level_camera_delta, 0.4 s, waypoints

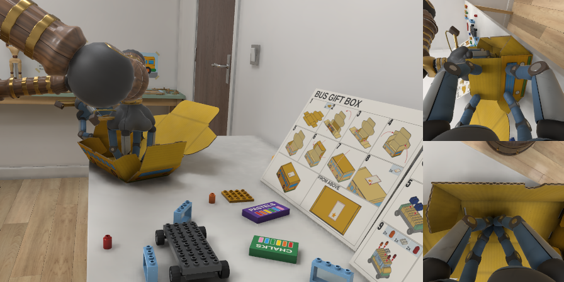R -206 349 1116, 2 100 1, 9 -1 100, 6, tips 0 -13 179, 12 0 179, 0 13 179, -13 0 179. L -300 272 1242, 57 41 -71, -73 65 -22, 92, tips 0 50 179, 49 1 178, 0 -61 178, -50 0 179. Base. Camera 371, 1 23 97, 100 -6 0

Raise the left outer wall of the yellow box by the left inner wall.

R501513501501500499502t500498502i503498502m500500499r500500500 L484508521500500500487t500499500i502499500m500512501r501500500 B500500500
